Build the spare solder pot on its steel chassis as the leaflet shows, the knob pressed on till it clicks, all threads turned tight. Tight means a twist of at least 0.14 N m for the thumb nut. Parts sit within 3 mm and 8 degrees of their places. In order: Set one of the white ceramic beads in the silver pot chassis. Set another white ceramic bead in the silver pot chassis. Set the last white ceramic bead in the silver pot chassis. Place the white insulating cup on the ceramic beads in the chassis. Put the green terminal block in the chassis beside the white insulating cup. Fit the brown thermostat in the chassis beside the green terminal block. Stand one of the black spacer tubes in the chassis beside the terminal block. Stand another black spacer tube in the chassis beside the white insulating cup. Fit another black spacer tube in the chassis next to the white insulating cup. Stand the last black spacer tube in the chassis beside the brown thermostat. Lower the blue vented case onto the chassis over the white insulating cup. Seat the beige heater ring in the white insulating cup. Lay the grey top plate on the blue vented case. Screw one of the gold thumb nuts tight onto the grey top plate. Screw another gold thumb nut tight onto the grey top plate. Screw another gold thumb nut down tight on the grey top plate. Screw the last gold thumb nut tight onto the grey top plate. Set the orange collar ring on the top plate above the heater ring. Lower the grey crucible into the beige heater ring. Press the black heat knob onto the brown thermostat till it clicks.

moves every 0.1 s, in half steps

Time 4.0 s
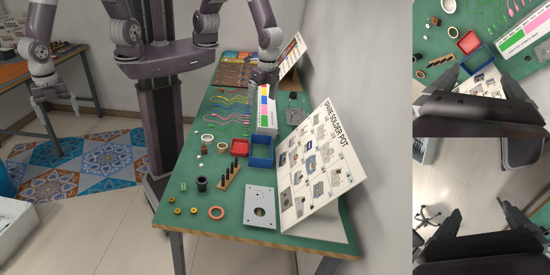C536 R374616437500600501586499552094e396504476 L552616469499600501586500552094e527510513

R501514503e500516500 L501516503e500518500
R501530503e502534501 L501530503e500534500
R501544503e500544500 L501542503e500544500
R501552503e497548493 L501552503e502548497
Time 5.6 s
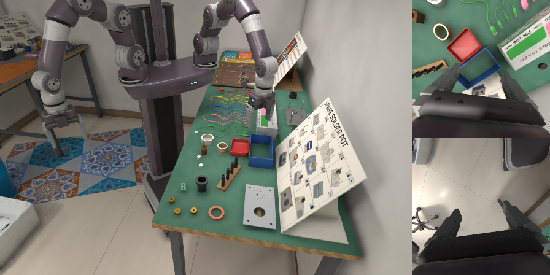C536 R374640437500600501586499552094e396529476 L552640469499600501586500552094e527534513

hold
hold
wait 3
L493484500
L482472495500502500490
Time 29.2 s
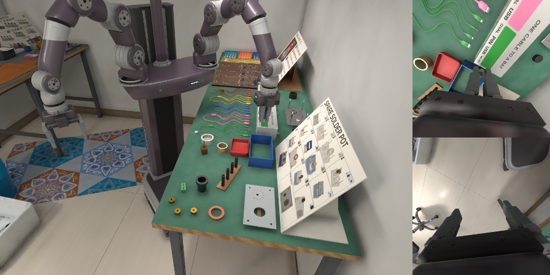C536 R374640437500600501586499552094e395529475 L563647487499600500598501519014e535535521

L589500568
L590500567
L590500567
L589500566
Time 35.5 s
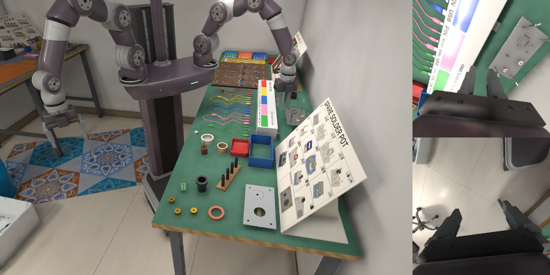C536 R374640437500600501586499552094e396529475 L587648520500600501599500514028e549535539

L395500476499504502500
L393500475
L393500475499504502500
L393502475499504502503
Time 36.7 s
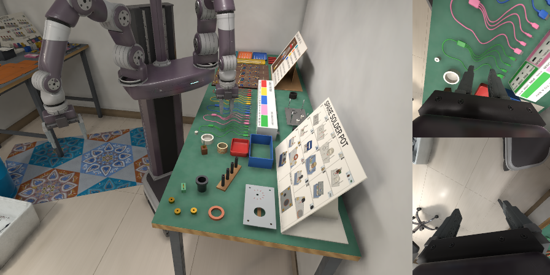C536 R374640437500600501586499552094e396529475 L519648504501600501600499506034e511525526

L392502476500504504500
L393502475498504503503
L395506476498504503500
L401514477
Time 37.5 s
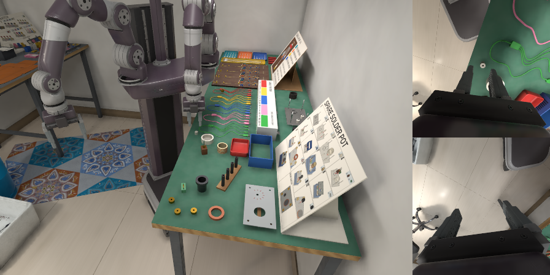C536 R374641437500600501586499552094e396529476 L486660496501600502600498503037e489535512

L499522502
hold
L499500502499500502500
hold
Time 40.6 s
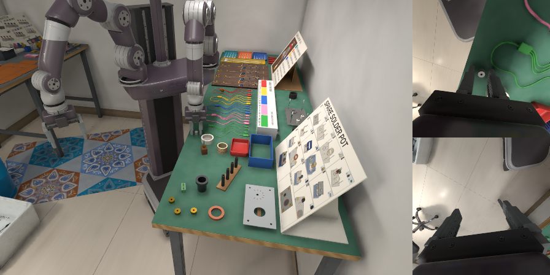C536 R374640437500600501586499552094e396529476 L487671496500600501600500503028e489545507

hold
L502498501500500500497
hold
L501500503500500500497
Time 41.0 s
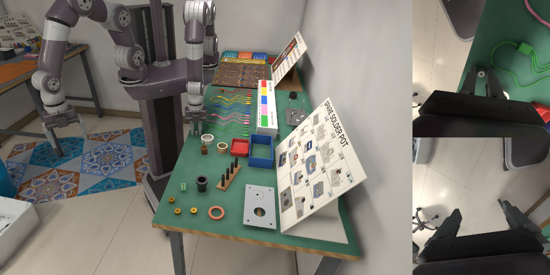C536 R374640437500600501586499552094e396529476 L487671496500600501600500503022e490545507

hold
L501498503500500500497
hold
L502498501498500499497
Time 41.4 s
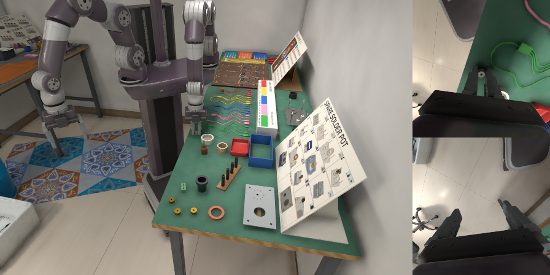C536 R374640437500600501586499552094e396529476 L487671496500600501600500503016e489545507

hold
L499500502500500500497
hold
L502498501500500500497
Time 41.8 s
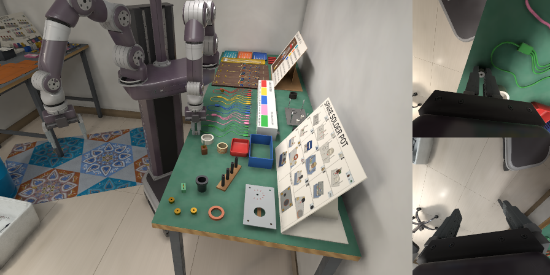C536 R374640437500600501586499552094e396529476 L487671496500600501600500503014e489545507

hold
L501500503
hold
hold
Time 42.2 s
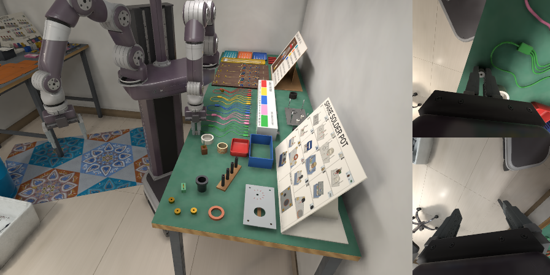C536 R374640437500600501586499552094e396529476 L487671496500600501600499503014e489545507

hold
L501482503
L501458503
L501432503
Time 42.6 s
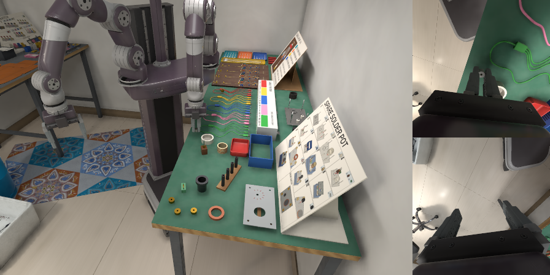C536 R374640437500600501586499552094e396529476 L487665496500600501600500503014e490541510

L505414503
L523412505
L546424510
L574454514
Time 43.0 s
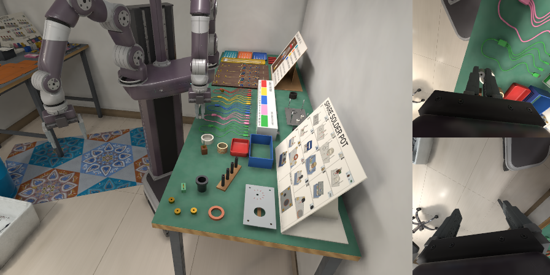C536 R373640438500600501586499552094e396529476 L494648497500600500600500502014e495527522

L595482518
L604496519
L606498520
L607498522499502497500
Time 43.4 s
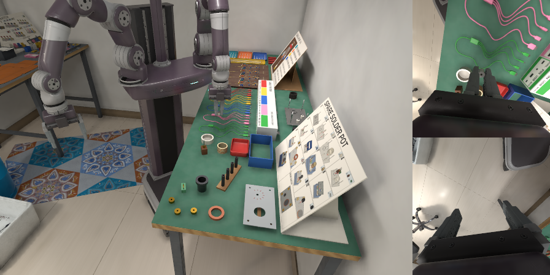C536 R374640437500600501586499552094e396529476 L515647500498600500600502502014e508525525

L607498522
L607498522
L607498522
L606498527
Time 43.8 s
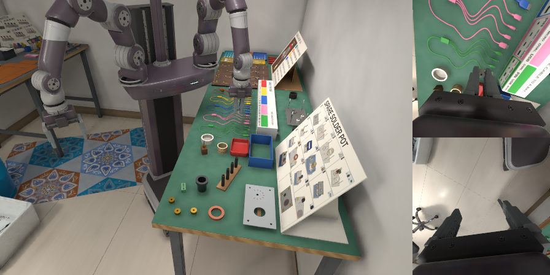C536 R374640437500600501586499552094e396529475 L538647504498600500600502502014e521525529

L604498530
L603498532
L602498534502502497500
L601498538
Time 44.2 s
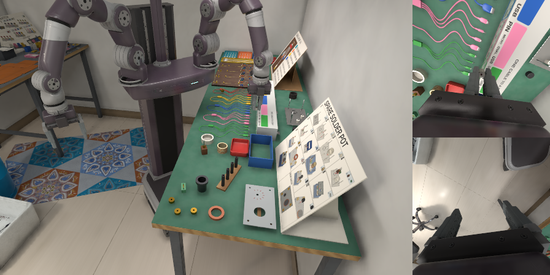C536 R374640437500600501586499552094e396529475 L559646511498600500600502501014e533528533

L600498540
L599498541
L597498545
L599498546
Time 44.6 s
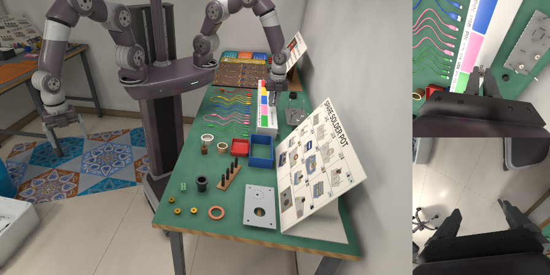C536 R374640437500600501586499552094e396529475 L580646519498600500600502501014e544531538

L599498546
L597498545
L594502543
L584514539
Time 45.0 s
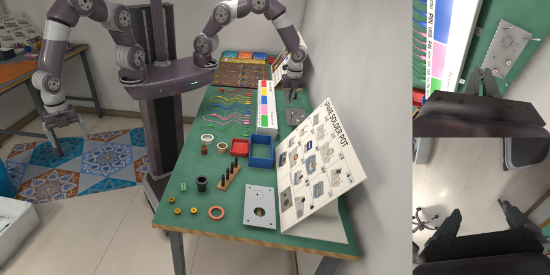C536 R374640438500600501586499552094e396529475 L600647528499600500600501500014e554538543

L570532532
L542550520
L518562509499502497500
L505554503
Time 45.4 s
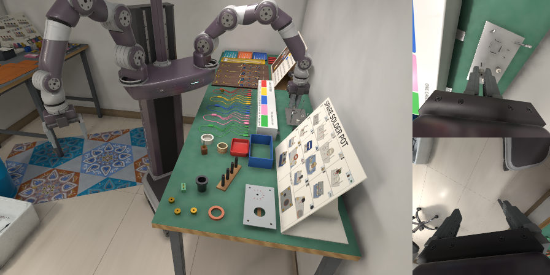C536 R374640438500600501586499552094e396529476 L608658531499600500600501500014e563548545

L499540502
L499520502
hold
hold
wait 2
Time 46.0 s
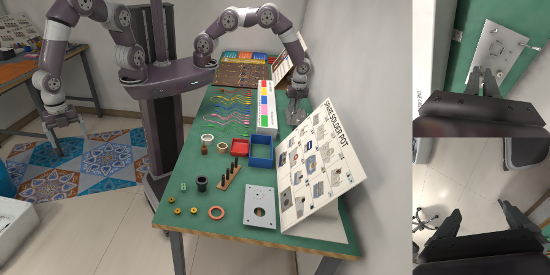C536 R374640438500600501586499552094e396529476 L608662531500600500600500500014e564552544

hold
L497500501
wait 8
L500500500
L498504499
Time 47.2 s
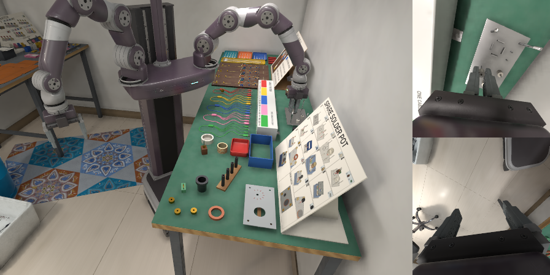C536 R374640438500600501586499552094e396529476 L608662531500600500600500500014e564552544

L497506501
L499508502
L499508502
L499508502
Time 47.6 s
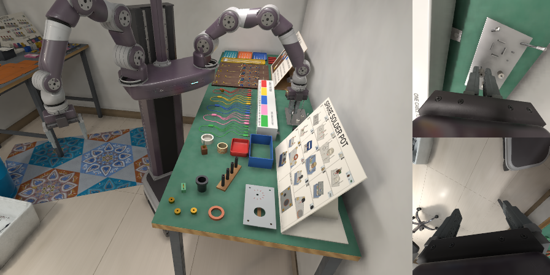C536 R374640437500600501586499552094e396529476 L608664531500600500600500500014e565553544

hold
hold
hold
L499508502
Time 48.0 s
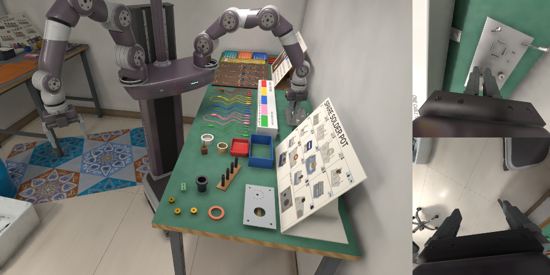C536 R374640437500600501586499552094e396529476 L608665531500600500600500500014e565554544

L499518502
L499522502
L499518502
L499508502
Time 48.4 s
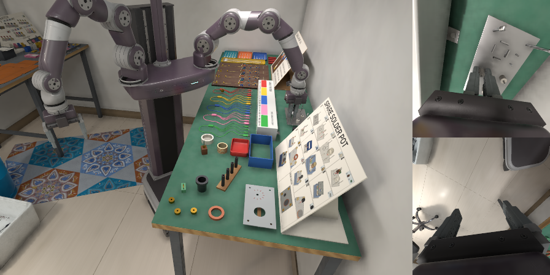C536 R374640437500600501586499552094e396529476 L608669531499600500600501500014e566557544

L499500502500500500510
L499498502500500500509
hold
hold
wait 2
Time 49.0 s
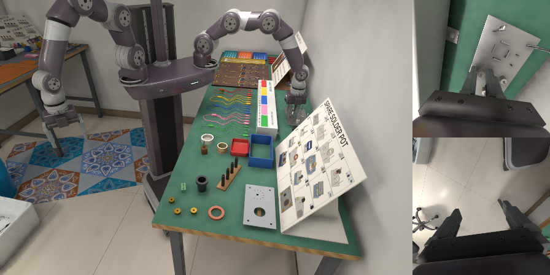C536 R374640437500600501586499552094e396529476 L608670531499600500600501500023e567557543

L499478502
L497452501
L497424501
L491410499500500500504
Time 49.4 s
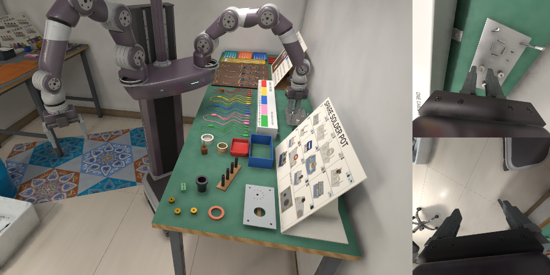C536 R374640438500600501586499552094e396529476 L608660531500600500600500500023e564550544

L466420486
L436444471500500500508
L415470463
L404490458501498503505
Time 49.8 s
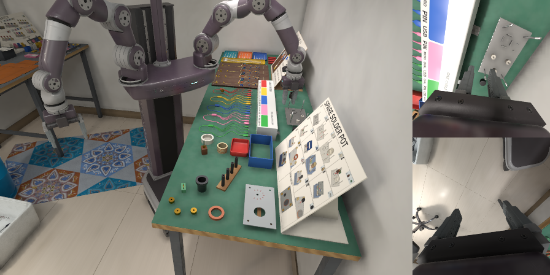C536 R374640438500600501586499552094e396529476 L596648525501600500600499500033e553537542

L398498455
L398500455501500503506
L399500457
L397500456499500502505
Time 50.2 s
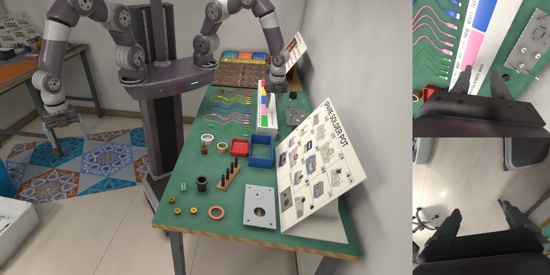C536 R374640437500600501586499552094e396529476 L575647516501600501600499501044e542532536

L397500456
L397500456499500502506
L398500455
L398502455498500503505
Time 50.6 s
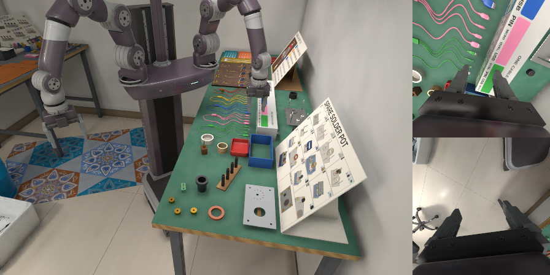C536 R374640437500600501586499552094e396529476 L553647506501600501600499501055e530528530

L397500456
L399500457498500503505
L399500457
L397500456499498502506
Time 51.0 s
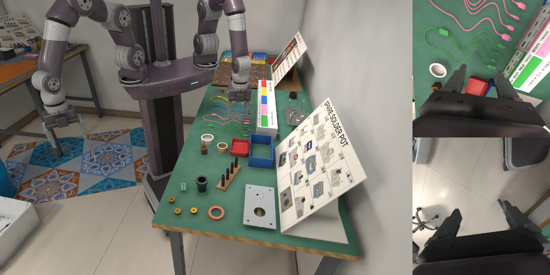C536 R374640437500600501586499552094e396529476 L531648497501600501600499501065e518527524

L397500456
L398500455500500504506
L400502456
L402510460
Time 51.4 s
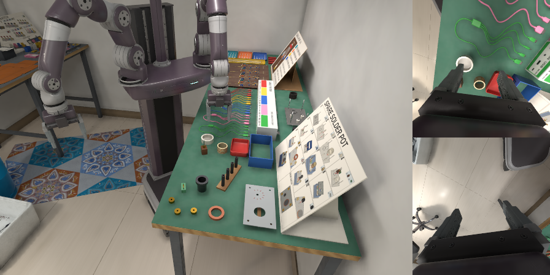C536 R374640437500600501586499552094e396529476 L510648487501600501600499502077e505528518

L427538470
L455564481
L479562492
L494544498
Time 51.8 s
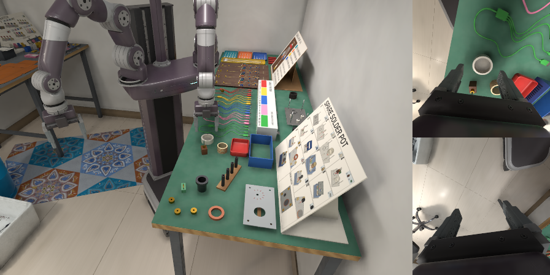C536 R374640437500600501586499552094e396529476 L499658482501600502600499502077e499537509

L499522502
hold
L500500504
hold
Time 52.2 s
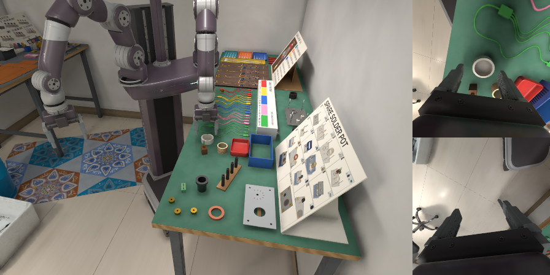C536 R374640437500600501586499552094e396529476 L499661482500600501600500502077e499539508

hold
hold
hold
L502500504
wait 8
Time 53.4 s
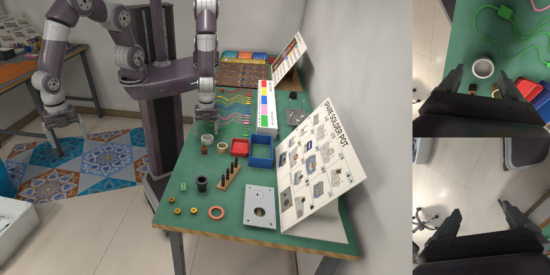C536 R374640437500600501586499552094e396529476 L499662482500600501600500502077e499539508

L504514500
L510528499
L509534501
L504530500
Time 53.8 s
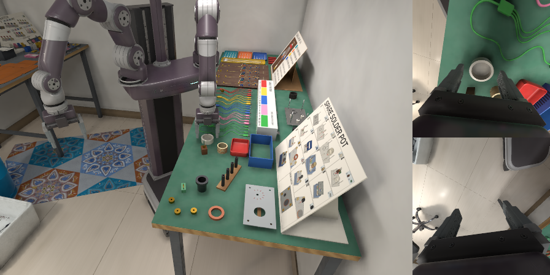C536 R374640437500600501586499552094e396529476 L500667482500600501600500502077e500543505

L502518501
hold
hold
hold
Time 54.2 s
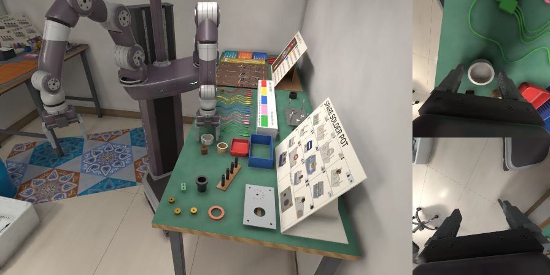C536 R374640437500600501586499552094e396529476 L500669482500600501600500502077e500545504

L501498503500498500497
hold
hold
hold
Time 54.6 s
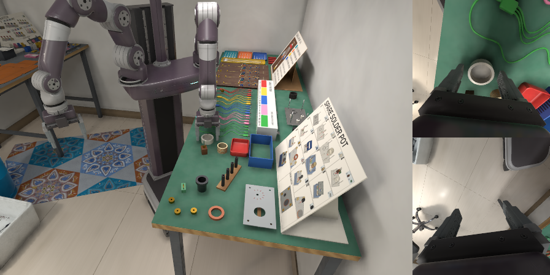C536 R374640437500600501586499552094e396529476 L500669482500600501600500503076e500545504

hold
L501498503498502499497
hold
L499498502500500500497
